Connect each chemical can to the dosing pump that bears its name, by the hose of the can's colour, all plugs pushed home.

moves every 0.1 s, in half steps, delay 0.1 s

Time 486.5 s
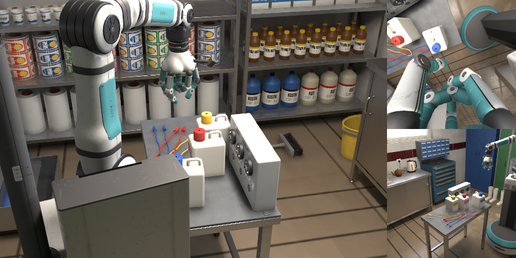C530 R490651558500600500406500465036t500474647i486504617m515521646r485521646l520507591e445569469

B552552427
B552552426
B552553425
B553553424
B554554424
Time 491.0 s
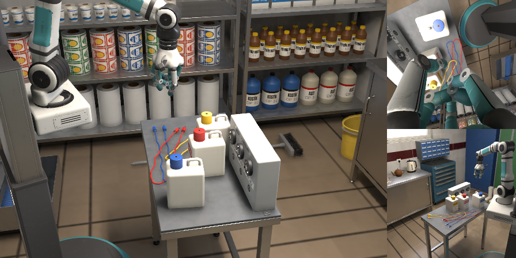C530 R481666601494600501457496590036t500474647i486504617m515521646r485521646l520507591e390571620

R564574547499512499500
R564576544499512499500
R564578544499514499500
R564578544499514499500
R562576546499512496500
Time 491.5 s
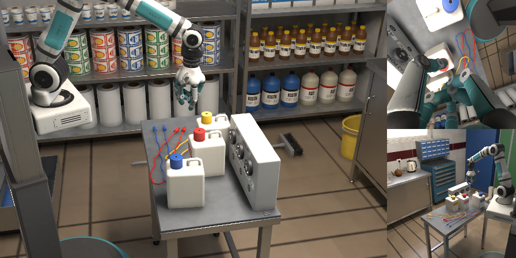C530 R499687614492600500468497595036t500474647i486504617m515521646r485521646l520507591e413579621

R564572547499514493500
R564568547500514492500
R558562541500512492500
R546558534500510492500
R528548521502508493500
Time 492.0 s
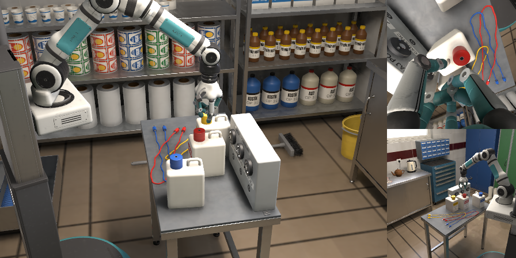C530 R516707627496600500480500598036t500474647i486504617m515521646r485521646l520507591e431592625

R512538510500504494500
R504520502
hold
hold
hold
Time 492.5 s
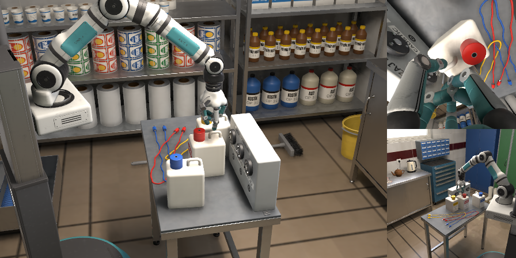C530 R521716630500600500483500599036t500474647i486504617m515521646r485521646l520507591e436596627

hold
hold
hold
R496496498
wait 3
R501514501
R504530502501502501500
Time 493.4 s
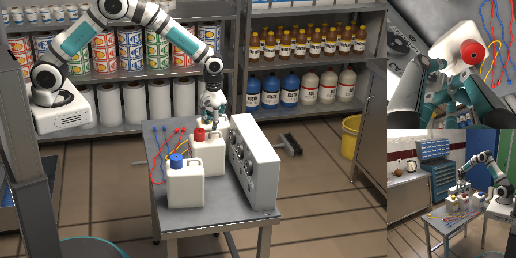C530 R520715630500600500483500599036t500474647i486504617m515521646r485521646l520507591e436596627

R503534500
R499526499
R496518498
R496514498
hold
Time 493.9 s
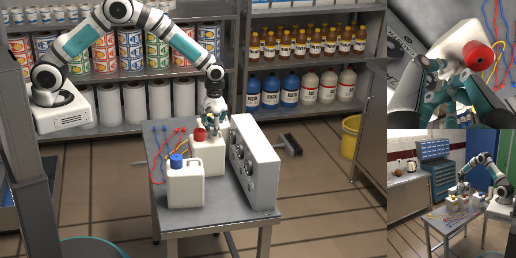C530 R521723630499600500484500599036t500474647i486504617m515521646r485521646l520507591e439600627

hold
R499498501
hold
hold
hold
Rt500519498m493491500r507491500
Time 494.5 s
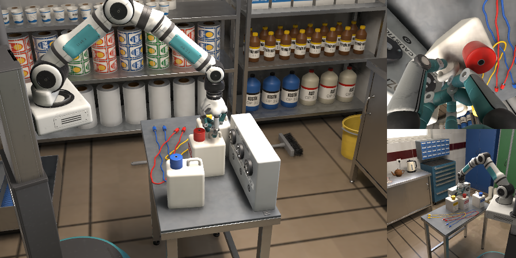C530 R521724630499600500484500599036t500474647i486504617m515521646r485521646l520507591e440601627

hold
Rt500519497m493491500r507491500
Rt500511497m492489497r508489497
Rt500516494m492488495r509488495
Rt500521490m492487495r508487495
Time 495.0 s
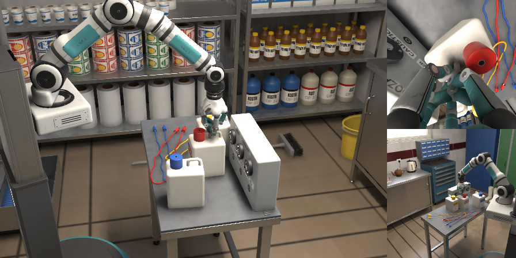C530 R521724630499600500484500599011t500489648i486504617m508512648r492513648l520507591e440601627

Rt500528482m491486493r508485493
R497500500t500525484m491486492
Rt500520488m491485492r508485492
Rt500515490r508484491
Rt500511492
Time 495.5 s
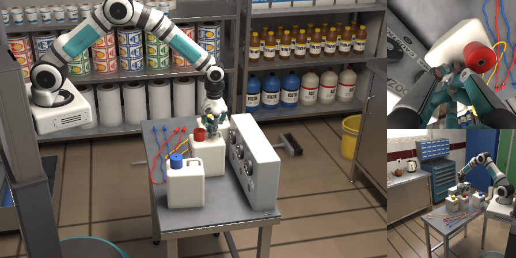C530 R521724630499600500484500599009t500489650i486504617m507511649r493511649l520507591e439600627

hold
hold
R496500498
R492500497
R486500497
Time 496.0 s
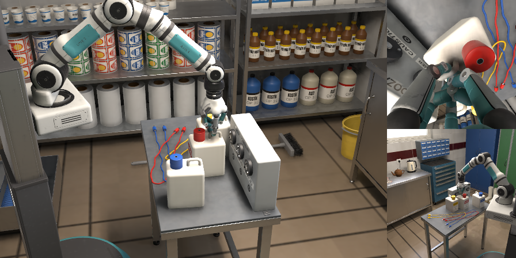C530 R521724630499600500484500599008t500487649i486504617m507509648r493509648l520507591e439600627

R477500496
R469500496500500500500
R462500497
R458500499
R456500500
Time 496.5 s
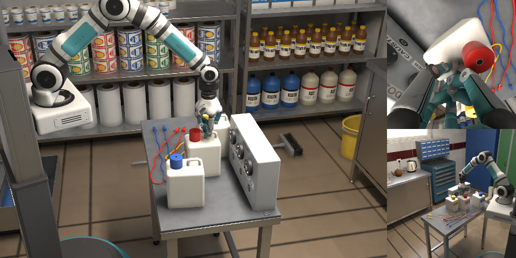C530 R514724630500600500484500599008t500486650i486504617m506508648r492508648l520507591e435596626

R453500500
R452500498
R452500498
R452500498
R452500498
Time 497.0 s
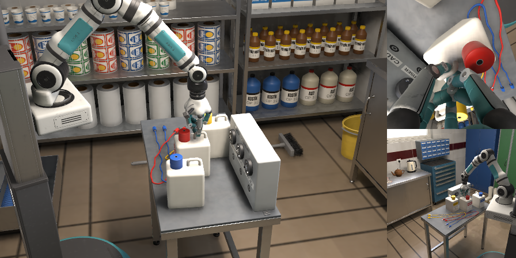C530 R504724629500600500484500599008t500486650i486504617m506508648r492508648l520507591e429590626

R453500500
R458500499
R462500500
R466500499
R472500499
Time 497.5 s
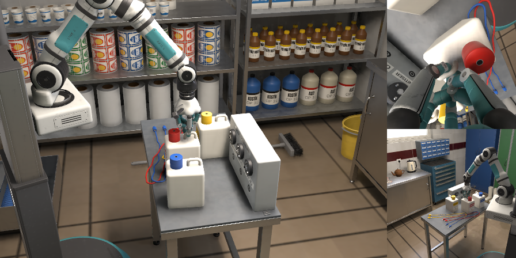C530 R495724629500600500484500599008t500486650i486504617m506508648r492508648l520507591e425587626

R479500498
R486502500
hold
hold
Rt500486499m507509501r494509501
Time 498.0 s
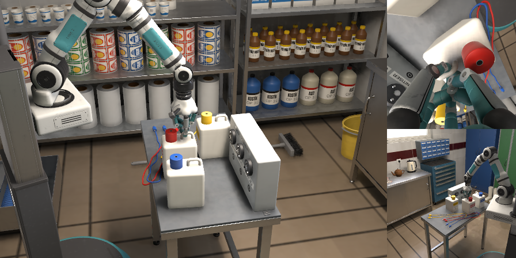C530 R493724629500600500484500599008t500486650i486504617m506508648r492508648l520507591e423586626

Rt500482500r494510501
Rt500480501m507509501
Rt500482499m507509500r494510500
R499498499t500500497m505508499r496507499
Rt500508496m503505498r498504498
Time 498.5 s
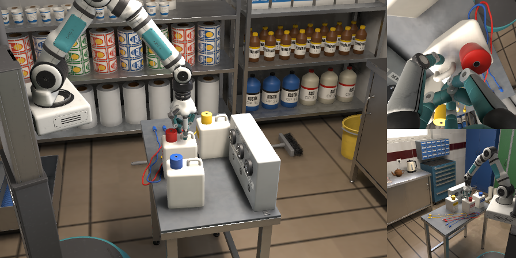C530 R492724629500600500484500599039t500463649i486504617m513518648r486518648l520507591e424586626

Rt500511497
hold
Rt500502500
Rt500500501
hold
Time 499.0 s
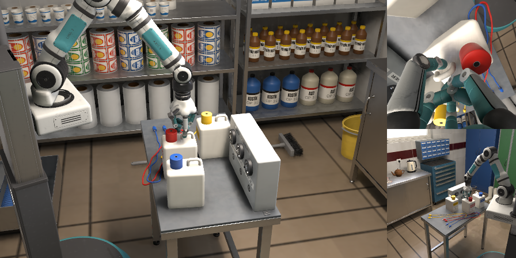C530 R492724629500600500484500599037t500473647i486504617m515522646r485521647l520507591e424586626

hold
R500474500499502499500
R501450507497506497500
R506444536499524493500
R511454567500542492500
R514480591504550493500
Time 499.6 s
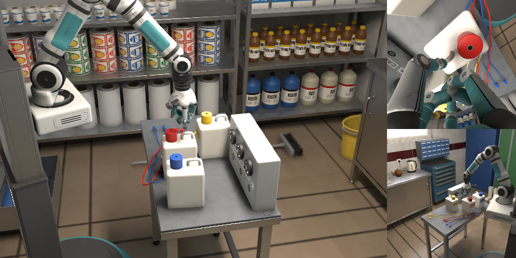C530 R494714637504600499501501600037t500473647i486504617m515522646r485521647l520507591e417582629

R514506605510554496500
R511526608514556498500
R512530607516556499500
R515534604514556500500
R519538602516558502500
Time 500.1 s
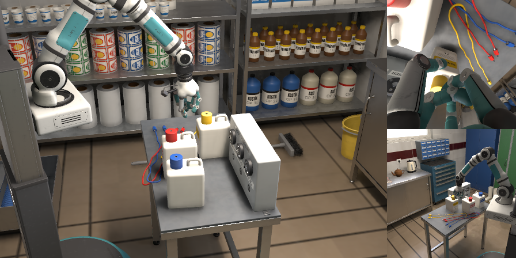C530 R497719663507600506546492589037t500473647i486504617m515522646r485521647l520507591e421585638

R525542600516560502500
R532544596514560503500
R540546592514562503500
R542550589514564503500
R545552586516564502500
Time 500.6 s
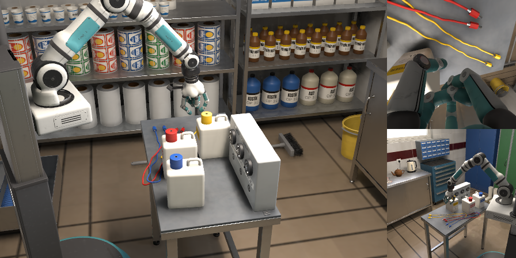C530 R507732693509599513589486544037t500473647i486504617m515522646r485521647l520507591e433601653

R550552585516564502500
R553550582517564501500
R551550584518564499500
R550550582523562498500
R547550582523560498500
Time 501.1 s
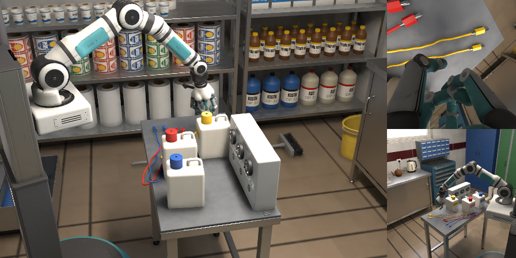C530 R520747717518596521598485484037t500473647i486504617m515522646r485521647l520507591e441620664

R542550573523554498500
R531548562521544496500
R520542539516530496500
R511536517510516499500
R506520503
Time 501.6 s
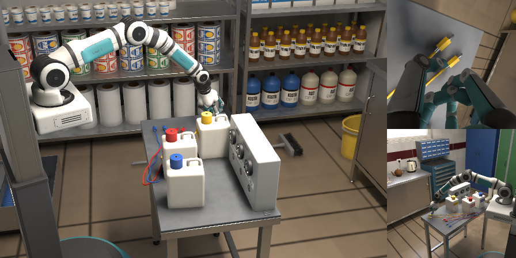C530 R528758731527593526586489451037t500473647i486504617m515522646r485521647l520507591e444635671

R503506497501502499500
R500496497
hold
R500498497
R506510500
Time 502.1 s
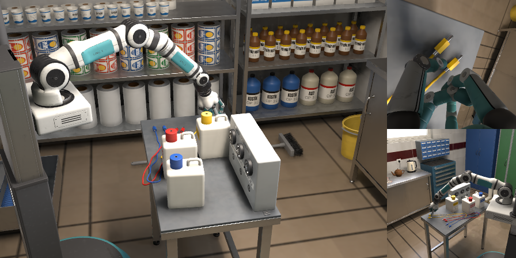C530 R528760732528592527585489449037t500473647i486504617m515522646r485521647l520507591e444637671

R508520503500502500500
R508524503
R507522504
R504516502
R501510501
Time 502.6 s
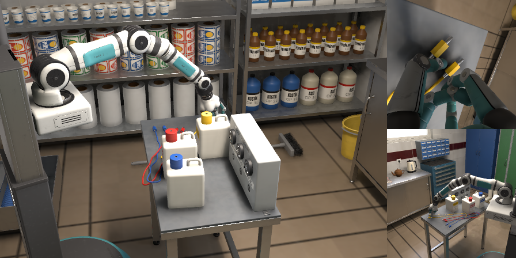C530 R530766733528592527585489448037t500473647i486504617m515522646r485521647l520507591e445644672

R500504500
hold
hold
hold
hold
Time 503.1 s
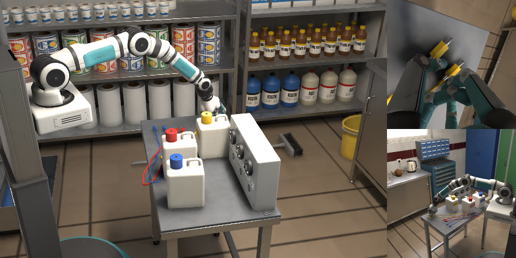C530 R530767734528592527585489448037t500473647i486504617m515522646r485521647l520507591e446646673

R502498496
hold
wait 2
R497496497t500515500m494491500r507491500
Rr511485494
Rm494491500r511485492
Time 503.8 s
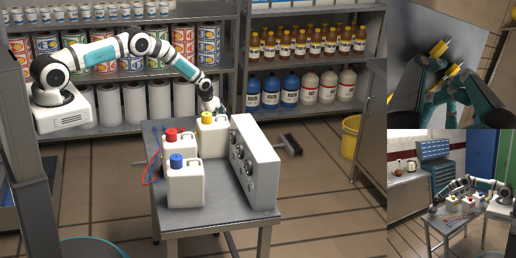C530 R531767733528592527585489448028t500480647i486504617m513519647r487518647l520507591e446646672

R500498497m493490499r512483489
Rt500505498m492489497r512483486
Rt500508496r511483485
Rt500515491r511482484
Rt500520487r511483484
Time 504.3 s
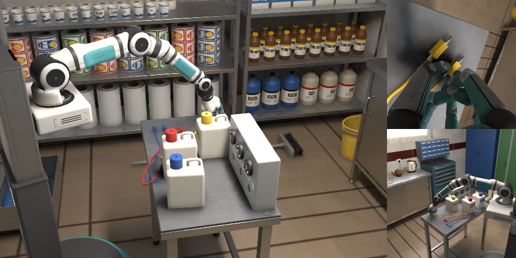C530 R531767733528592527585489448008t500482650i486504617m507507647r495507641l520507591e446646672

Rt500522486m491495495
Rt500524485m487492492r511483483
hold
Rt500509494m492494495
Rt500507494m489491492
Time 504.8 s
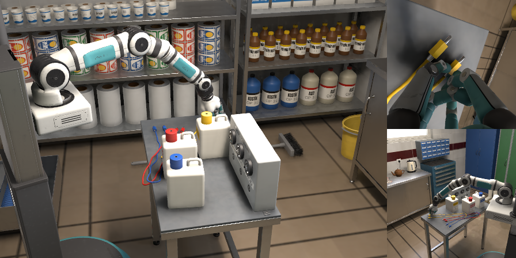C530 R531766733528592527585489448003t500487647i486504617m506507647r495504639l520507591e446646672

Rt500503496m489485488
Rt500506494m489482485
Rt500509494m490480484
R496496493t500511492m492479484
R496478484500502503500t500514490m494478484
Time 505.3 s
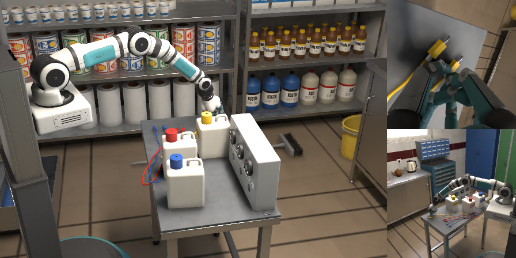C530 R531766733528592527585489448000t500486645i485503616m501506644r501497632l520507590e446646672

R499460473498502504500t500515489i498503497m497482488
R501446460500504506500t500510494m500495497
R500450456500504506500t500507498m501499500
R498470472t500505499m501500501
Rm501500500
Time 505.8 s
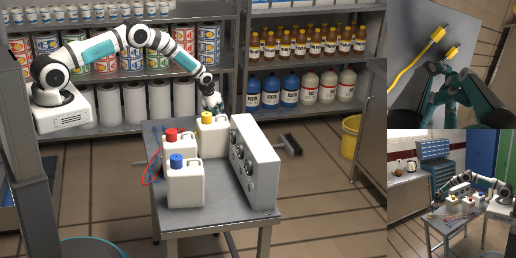C530 R531756725525593526584492446000t500488645i485502615m502504644r501496631l521507589e446634668

Rt500504499
Rt500503499m500499499
Rt500490500m507509501r499503506
Rt500486501r489517513
Rt500489500m507509501
